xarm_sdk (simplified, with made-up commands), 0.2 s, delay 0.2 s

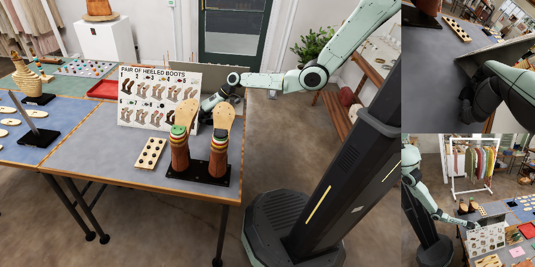R 420 417 4, 0 -1 -100, 13 99 -1, 28, tips 22 23 128, 22 89 130, 8 53 89, -13 48 79. Base. Camera -450 719 714, 73 -21 -65, -27 -96 1
arm.set_servo_cartesian([420.4, 417.5, 3.7, -179.7, -0.1, 172.3])
arm.set_gripper_position(208)
arm.move_thumb(21.6, 23.4, 128.4)
arm.move_index(22.0, 88.9, 129.9)
arm.move_middle(7.8, 52.6, 89.1)
arm.move_ring(-13.3, 48.3, 79.3)
base.move(0.0, 0.0, 0.0)

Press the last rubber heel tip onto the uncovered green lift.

arm.set_servo_cartesian([420.3, 416.6, 1.5, -179.9, 0.1, 172.3])
arm.set_gripper_position(209)
arm.move_thumb(22.1, 24.1, 128.4)
arm.move_index(22.1, 88.1, 129.8)
arm.move_middle(7.8, 52.9, 88.7)
arm.move_ring(-13.2, 48.3, 79.1)
